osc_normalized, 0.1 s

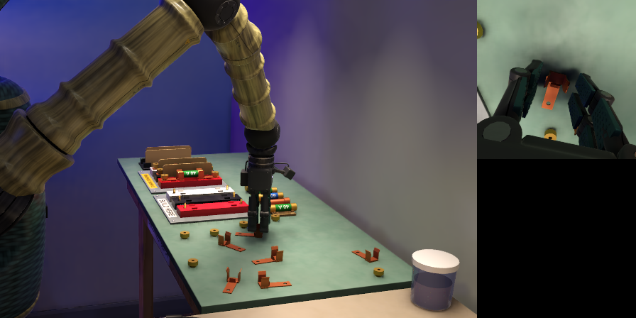R 722 -10 40, 1 -1 -100, -53 -85 0, 48. Base. Camera -19 -1398 621, 42 87 -26, 90 -43 3

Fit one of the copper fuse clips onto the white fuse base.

[0.001, -0.002, -0.005, 0.000, 0.000, 0.000, 0.52, 0.000, 0.000, 0.000]
